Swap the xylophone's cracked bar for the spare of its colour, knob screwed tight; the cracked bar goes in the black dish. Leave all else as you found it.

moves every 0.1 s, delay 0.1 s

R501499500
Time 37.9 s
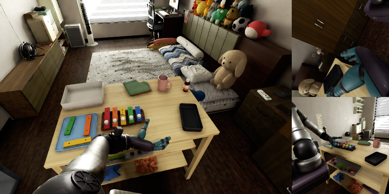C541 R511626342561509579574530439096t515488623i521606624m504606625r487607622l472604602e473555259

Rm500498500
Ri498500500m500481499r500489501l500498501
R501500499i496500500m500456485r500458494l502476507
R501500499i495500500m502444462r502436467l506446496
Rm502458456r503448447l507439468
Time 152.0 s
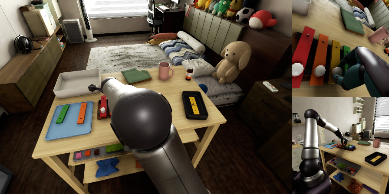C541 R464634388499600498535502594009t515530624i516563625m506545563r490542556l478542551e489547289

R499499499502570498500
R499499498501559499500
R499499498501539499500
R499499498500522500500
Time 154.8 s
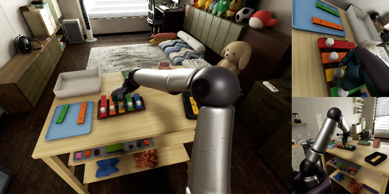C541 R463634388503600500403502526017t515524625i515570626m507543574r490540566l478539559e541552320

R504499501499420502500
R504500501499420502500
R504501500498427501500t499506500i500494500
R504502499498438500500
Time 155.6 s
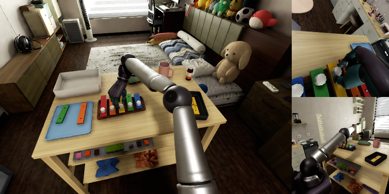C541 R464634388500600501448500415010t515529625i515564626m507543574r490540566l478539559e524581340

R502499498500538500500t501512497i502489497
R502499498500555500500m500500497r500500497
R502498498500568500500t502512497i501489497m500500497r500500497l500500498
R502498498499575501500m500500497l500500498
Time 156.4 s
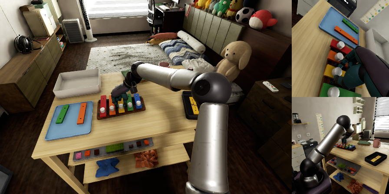C541 R464634388502600500401502516008t513530624i515563625m507544567r490540559l479540554e540551319

R502498498501567502500
R501498499502561501500
R501497499502556502500t505512497m500501498r499501499l500501499
R501497499501552501500
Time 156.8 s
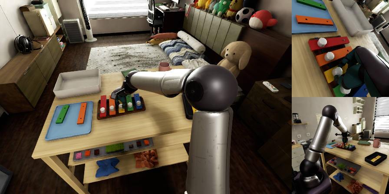C541 R464634388502600499435502576008t513531624i515563625m507544564r490541557l479541552e524540302

R501498499501552501500
R500498499501553500500t503511497r500501499l500500499
R500498499502556500500
R499498499502562499500
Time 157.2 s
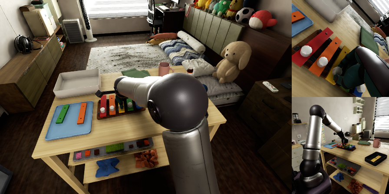C541 R464634388500600498483502599009t515531624i515563625m507545563r490542556l478542551e504540292

R500498499502569499500
R499498499502575499500
R499499499502578499500
R499499499502579499500
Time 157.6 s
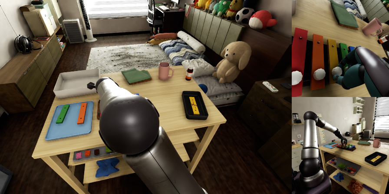C541 R464634388499600498551502586009t515530624i515563625m507545563r490542556l478542551e485551289

R499500499501579499500
R499500498500571499500
R500500498500561499500
R500500498500541499500
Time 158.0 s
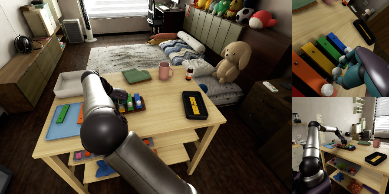C541 R464634388499600500597501523009t514530624i515563625m507545563r490542556l478542551e475568302

R500500498500524499500
hold
hold
hold
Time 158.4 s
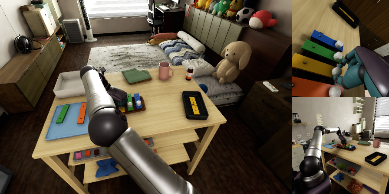C541 R464634388500600500600500496009t515530624i515563625m507545563r490542556l478542551e474573307

R501499499
Rt501509498i501491498r500501500
R501499500500498501500t501504499i501497499
R502499500500495501500t500499500i500501500r500499500
R502499500500484500500t500497500i500503500r500499500
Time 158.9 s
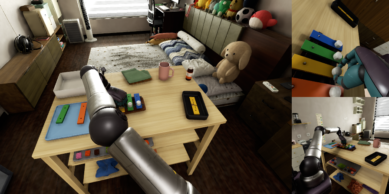C541 R464634388500600500600500496009t515530624i515564626m507545563r490543556l478542551e475573307

R502498500500471500500t500495500i500504500
R501497500500453500500t500495500i500505500m500500502r500498502l500499501
R501497499500438500500i500503500m500499506r500499506l501498505
R501497499500428500500m499500507r500499505l500499504
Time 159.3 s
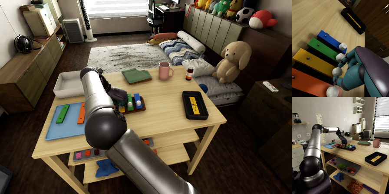C541 R464634389500600500596501527017t515525624i515569626m507545564r490541557l478541551e476563297

R501497498501423500500m499500506r500500504l500499503
R500498498501421500500m500500502r500500502l500500502
R500498497501421500500m500500502r500500502
R500498497501427500500m500500502r500500502l501500502
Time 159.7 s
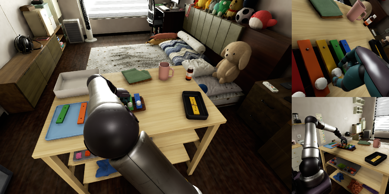C541 R464634389500600498548501588018t515524624i515570626m506544570r490540562l478540556e490547288

R500497498502434501500r500500502
R501496499502441501500m500500502r500500502l500500502
R501496499502446501500m500500502r500500502l500500502
R501496500502449501500
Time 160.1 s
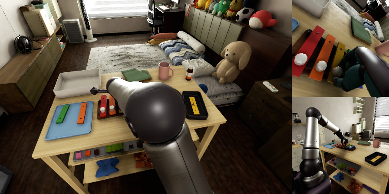C541 R464634388501600498487502599018t515524624i515570626m506544572r490540565l479540558e505540292

R501496500501450501500m500500502
R501497501501446501500
R501497501500440502500
R502496501500434503500
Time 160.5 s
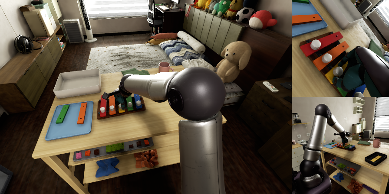C541 R464634388503600499432502573018t515524624i515570626m506544574r490540566l478540559e529542307

R502495501500428503500
R503495501500424503500
R503496501499422503500
R504498501499421502500
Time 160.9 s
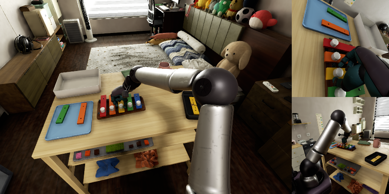C541 R463634388502600501400502507018t515524624i515570626m506544574r490540566l478540559e541557325

R504500501498421502500
R504501500498426501500t500505500i500494500
R504502500498437500500
R504501499498454500500t500505500i500494500
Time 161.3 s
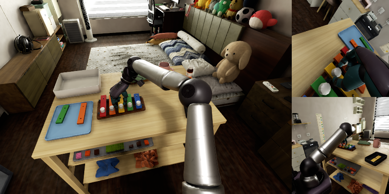C541 R463634388500600501426501433015t515526624i515567626m506544574r490540566l478540559e530576338

R503500498498476500500t500505500i500496500
R503499498499498500500t500504499i500495499m500500499
R503500499499518500500t500508498i501491497m500500497r500500498l501500498
R502499499500535500500t501510497i502488496r500500497
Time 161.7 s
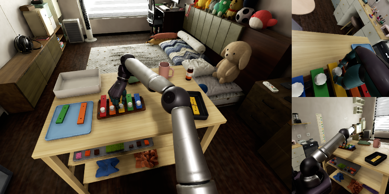C541 R464634388500600500445500416010t515529625i515564626m506544574r490540566l478540559e526580340

R502499499500553500500m500500497l501500497
R502498499500566500500t503512497i502488497m500500497r500500497
R502498498500575500500m500500497r500500497l500500498
R502498498500578501500m500500497r500500497l500500498
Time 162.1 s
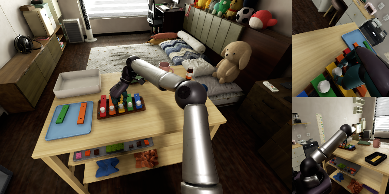C541 R463634388501600501411501455009t514529624i516562625m506544570r490540562l479540556e539566332

R502498498500579501500
R503498498500577501500t503511497i501490497m500500497r500500497l500501498
R503498498500573501500m500500497l500501498
R503498498501568501500t504509498i501492498m500500497r500501497l500501498
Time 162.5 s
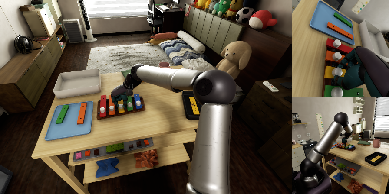C541 R463634388502600499406502533009t513529624i515562626m507544567r490540559l479540554e538547315

R502497499501561501500i501491497m500500497l500501498
R502497499502556501500t504509498i502490497
R501497499502553501500m500501498r499501499l500501499
R501497498502552501500t504510498i502488497
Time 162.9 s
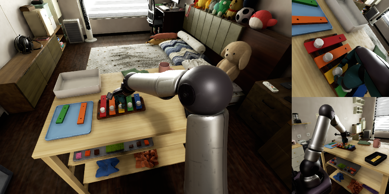C541 R464634388501600498444502583009t514530624i515563626m507544564r491541557l478541551e519539300

R501497498501553500500t503511497r499502499
R501497499501555500500i501487496
R500498499501562500500t503509497i502487496
R500498499502569499500
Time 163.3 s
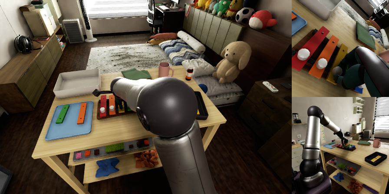C541 R464634388500600498496502600009t515531624i515564626m507545563r490542556l478542551e500542290

R500498499502575499500
R500498499502578498500
R499499499502579499500
R499499498501579499500t502512497
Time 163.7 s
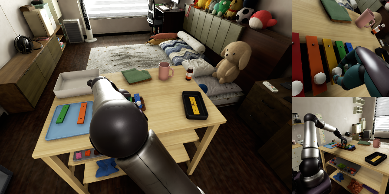C541 R464634389499600499567501575010t515529624i516562625m507545563r490543556l478542551e481555291

R499499498501572499500
R499499498500562499500
R500499498499543499500
R500499498499525499500
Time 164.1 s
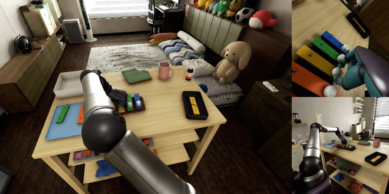C541 R464634388500600500599500511009t514529624i516562625m507545563r490543556l478542551e474571304

hold
hold
hold
hold
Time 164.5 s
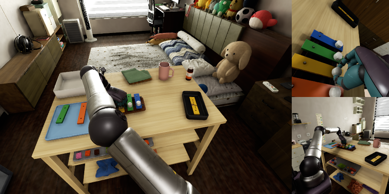C541 R464634388501600500600499496009t515530624i516562625m507545563r490543556l478542551e474574307

R501499499500499501500t503510498i501490497
R501498500500495501500t501504499i500496499
R501498500500483501500t500499500i500501500
R501498500501469500500t500497500i500503500
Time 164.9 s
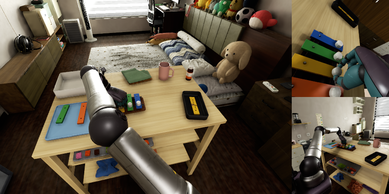C541 R464634388500600499600500498010t515529624i515563626m507545563r490543556l478542551e474572306

R501497500501451500500t500495500i500504500
R501497499501437500500i500503500
R501497499500427500500t500498500i500503500m500500501
R501498498500422500500m500499505r500497503l500500503
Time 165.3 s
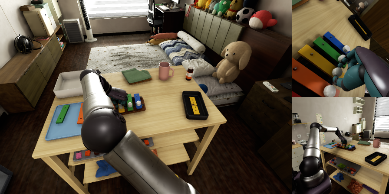C541 R464634389499600500589501546017t515524624i515567626m507545563r490543556l478542551e478559293

R501498498500420500500m500498507r500498506l501498505
R500498497501421500500m500498508r500499505l501497505
R501498497502428500500m500500506r500500503l501498504
R500497497502436501500m500500502r500500502l500500503
